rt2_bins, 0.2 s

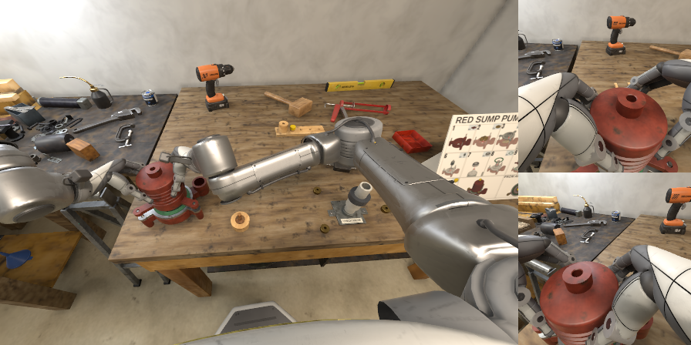R 515 198 150, -10 59 -80, 98 18 1, 82, tips 10 -3 134, 23 98 136, 6 92 135, -11 90 131. L 501 255 149, 10 -59 -80, -99 -17 0, 83, tips 10 1 135, 22 -102 137, 5 -95 135, -11 -100 131. Base. Camera 134 -7 579, 65 -9 -76, -14 -99 0

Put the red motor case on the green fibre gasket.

0 128 128 121 128 128 128 91 128 128 128 128 128 128 128 128 128 128 128 128 128 128 122 128 128 128 87 128 128 128 128 128 128 128 128 128 128 128 128 128 128 128
